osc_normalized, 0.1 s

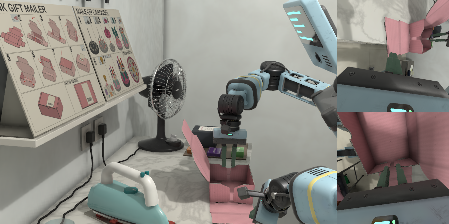R 491 -138 70, 0 7 -100, 99 13 1, 20. L 392 214 42, 37 -68 -64, -19 -72 66, 0. Base. Camera 388 1389 558, 20 -96 -20, -98 -21 1

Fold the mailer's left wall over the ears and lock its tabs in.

[0.000, 0.000, 0.000, 0.000, 0.000, 0.000, 0.57, 0.006, 0.013, -0.094, -0.006, 0.003, 0.040, 1.00, 0.000, 0.000, 0.000]
